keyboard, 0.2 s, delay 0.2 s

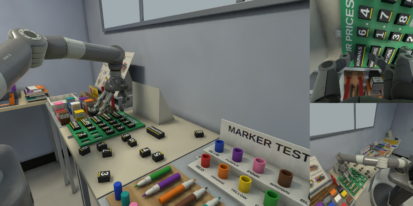R -218 339 939, -7 100 -4, -76 -8 -64, 38, tips 0 -32 176, 30 112 168, 0 29 178, -30 111 168. Base. Camera 1253, -1 32 95, 100 3 0

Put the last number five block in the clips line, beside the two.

> d26 s45 q10 index 0 3 -3 ring 0 1 0
